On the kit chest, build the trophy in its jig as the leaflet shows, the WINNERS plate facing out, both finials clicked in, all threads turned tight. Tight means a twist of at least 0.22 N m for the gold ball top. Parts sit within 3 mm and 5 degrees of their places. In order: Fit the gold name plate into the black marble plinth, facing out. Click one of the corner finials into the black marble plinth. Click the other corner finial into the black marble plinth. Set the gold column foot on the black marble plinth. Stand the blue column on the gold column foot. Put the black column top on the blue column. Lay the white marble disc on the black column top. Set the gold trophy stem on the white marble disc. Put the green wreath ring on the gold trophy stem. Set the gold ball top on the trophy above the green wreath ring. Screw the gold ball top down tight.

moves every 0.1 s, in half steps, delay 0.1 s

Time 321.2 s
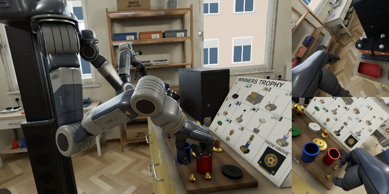C511 R530567353503600509595494530016t515525625i516568626m506543574r490540566l479539560e443550371 L492522553500600500436500424096t515512623i521394624m504394625r487393622l472396602e469537499

R498516500
R498504500
hold
hold
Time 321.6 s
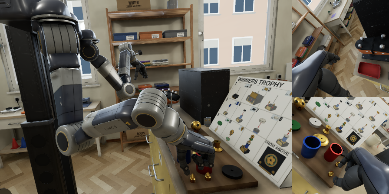C511 R530571353503600509595494530016t515525625i516568626m506543574r490540566l479539560e443550372 L492522553500600500436500424096t515512623i521394624m504394625r487393622l472396602e468537499

hold
hold
R498498504
hold
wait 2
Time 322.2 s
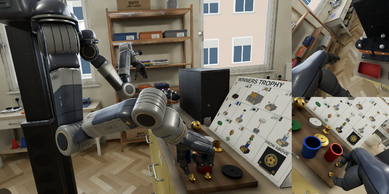C511 R530571354503600508595494530016t515525625i516568626m506543574r490540566l479539560e442550373 L492522553500600500436500423096t515512623i521394624m504394625r487393622l472396602e468537499

R496510506
R493522510
R496528508
R498530504t500506500i500495500
